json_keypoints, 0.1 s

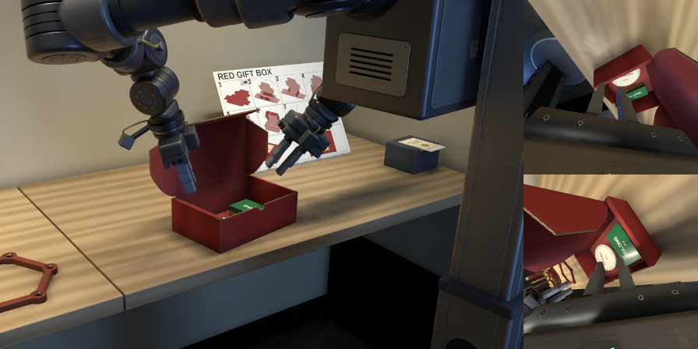R 469 -88 137, 40 47 -79, -33 -73 -60, 23. L 478 149 148, -4 -35 -94, 76 -62 19, 22. Base. Camera -459 876 590, 67 -66 -33, -69 -72 4
{"right": {"points": [420.6, -144.0, 231.2, 475.8, -72.2, 149.6, 461.7, -103.6, 123.8]}, "left": {"points": [483.2, 190.4, 260.7, 494.4, 135.6, 152.4, 462.0, 161.7, 144.2]}, "base": [0.0, 0.0, 0.000]}

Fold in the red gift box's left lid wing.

{"right": {"points": [420.5, -139.1, 236.3, 469.8, -77.7, 142.6, 434.9, -102.1, 120.5]}, "left": {"points": [521.5, 229.1, 277.0, 517.8, 177.5, 167.9, 507.6, 200.8, 160.5]}}
